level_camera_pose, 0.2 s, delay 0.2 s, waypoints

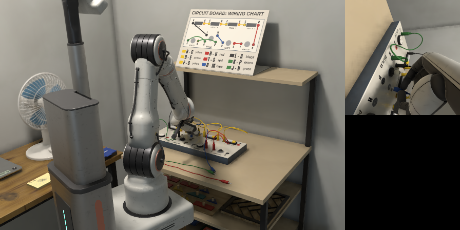R 68 703 1688, 56 71 44, -61 0 79, 0, tips 26 53 154, 26 79 157, 10 64 90, -15 61 80, -31 59 73. Camera 1519, -2 34 94, 100 5 0
R517676672556571544439500579000t500500500i500500500m500500500r500500500l500500500

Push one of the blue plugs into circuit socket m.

R516676672556571544438500579000t499504499i500496498m500500501r500500499l501500500
